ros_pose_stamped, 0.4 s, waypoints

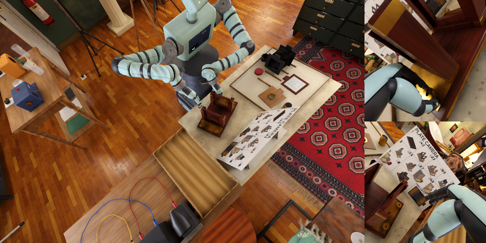R 459 -342 291, 0 0 -100, 98 17 0, 81, tips 13 -10 103, 18 89 104, 3 90 105. L 423 -125 41, 0 1 -100, -100 2 0, 11, tips 14 -24 104, 12 -58 105, 6 -37 59. Base. Camera 867 -563 1037, -43 12 -89, 63 75 -20
right_pose: {position: {x: 0.4586, y: -0.3418, z: 0.2914}, orientation: {x: 0.643, y: 0.766, z: -0.001, w: 0.001}}
right_gripper: {position: 0.0806}
right_thumb: {thumb_x: 0.0126, thumb_y: -0.0104, thumb_z: 0.1033}
right_index: {index_x: 0.0178, index_y: 0.0890, index_z: 0.1043}
right_middle: {middle_x: 0.0034, middle_y: 0.0896, middle_z: 0.1053}
left_pose: {position: {x: 0.4226, y: -0.1250, z: 0.0409}, orientation: {x: -0.701, y: 0.713, z: 0.003, w: 0.000}}
left_gripper: {position: 0.0106}
left_thumb: {thumb_x: 0.0138, thumb_y: -0.0242, thumb_z: 0.1040}
left_index: {index_x: 0.0120, index_y: -0.0583, index_z: 0.1055}
left_middle: {middle_x: 0.0056, middle_y: -0.0366, middle_z: 0.0590}
base: {forward: 0.0000, left: 0.0000, turn_left: 0.000}

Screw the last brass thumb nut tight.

right_pose: {position: {x: 0.4586, y: -0.3417, z: 0.2914}, orientation: {x: 0.643, y: 0.766, z: -0.001, w: 0.001}}
right_thumb: {thumb_x: 0.0126, thumb_y: -0.0103, thumb_z: 0.1033}
left_gripper: {position: 0.0000}
left_thumb: {thumb_x: 0.0106, thumb_y: -0.0351, thumb_z: 0.1022}
left_index: {index_x: 0.0157, index_y: -0.0464, index_z: 0.1027}
left_middle: {middle_x: 0.0056, middle_y: -0.0366, middle_z: 0.0591}
base: {forward: 0.0000, left: 0.0001, turn_left: 0.000}
